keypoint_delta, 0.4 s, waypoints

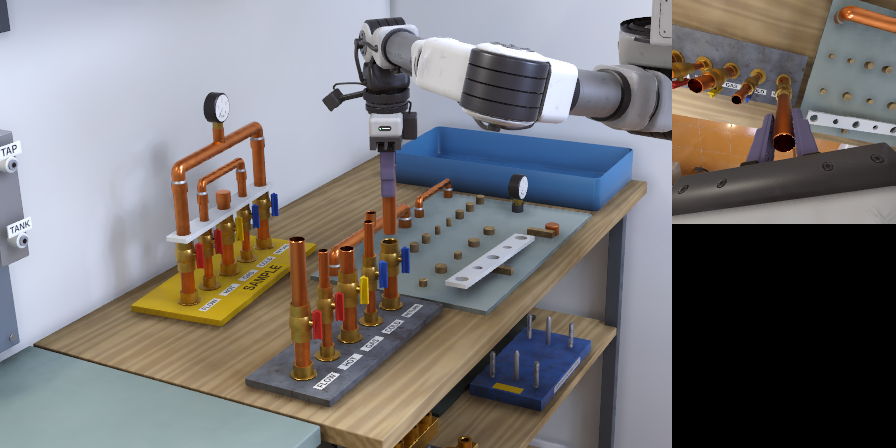R 61 540 1630, 0 100 0, 10 0 100, 21. Base. Camera 756, -1 34 94, 100 4 0

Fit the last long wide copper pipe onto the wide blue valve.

R500508500502500521498500479 B500500500
